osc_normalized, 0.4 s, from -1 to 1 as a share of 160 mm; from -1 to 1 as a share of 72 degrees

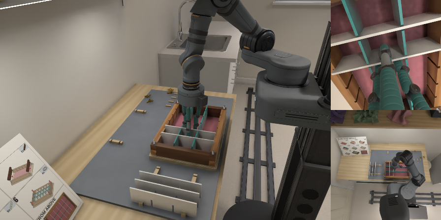R 391 111 80, 0 0 -100, 86 50 0, 28. Base. Camera 206 933 671, 29 -82 -50, -95 -31 -3

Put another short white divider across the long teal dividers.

[0.000, 0.000, 0.103, 0.000, 0.000, 0.000, 0.57, 0.000, 0.000, 0.000]
